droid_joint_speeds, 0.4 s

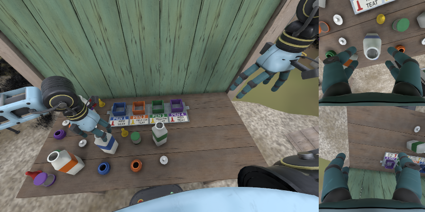R joints 24 123 -11 120 -56 88 109, 334 -391 339, 0 0 -100, 0 100 0, 112, tips 19 -66 131, 19 66 131, -19 66 131, -19 -66 131. L joints 96 55 -98 125 -89 85 -46, 384 170 179, 0 0 -100, -43 -90 0, 67, tips 19 42 131, 19 -42 131, -19 -42 131, -19 42 131. Torso joints 702. Base. Camera 125 -19 615, 60 -15 -79, -24 -97 0

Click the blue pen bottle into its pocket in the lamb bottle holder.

[0.01, 0.00, -0.01, 0.00, 0.00, 0.00, 0.00, 0.00, 0.000, 0.000, 0.000, 0.000, 0.000, 0.000, 0.000, 0.000, 0.000, 0.000, 0.000, 0.000, -0.26, -0.05, -0.16, -0.08, -0.32, -0.22, 0.04, 0.39, 0.000, 0.000, 0.000, 0.000, 0.000, 0.000, 0.000, 0.000, 0.000, 0.000, 0.000, 0.000, 0.000, 0.000, 0.000, 0.000]
